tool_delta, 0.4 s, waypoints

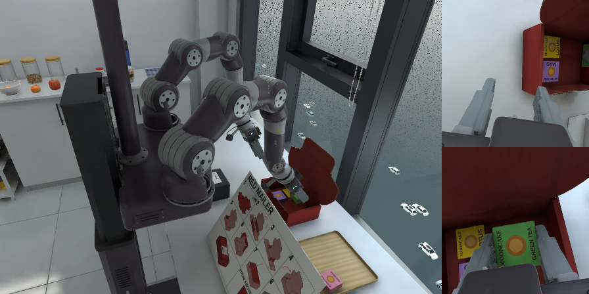R 311 750 867, 56 81 19, 32 0 -95, 51. L 174 704 1071, 46 84 -29, 16 -40 -90, 50. Base. Camera 838, 0 53 85, 100 -1 0

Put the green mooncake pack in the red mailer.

R481497556500500500489 L500501501501500500500 B500499500
